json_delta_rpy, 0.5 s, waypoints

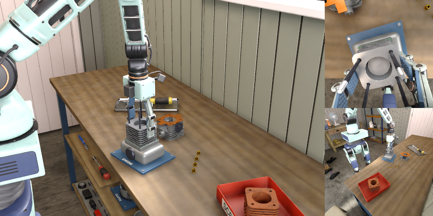R 429 225 116, 0 1 -100, 35 -94 -1, 84. Base. Camera 97 -823 680, 33 85 -41, 93 -38 -3

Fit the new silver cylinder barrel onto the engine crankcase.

{"arm": {"rotation": {"roll": 0.0, "pitch": 0.4, "yaw": 0.6}, "grip": 0.74}, "base": {"forward": -0.3, "left": 0.0, "turn_left": 0.0}}
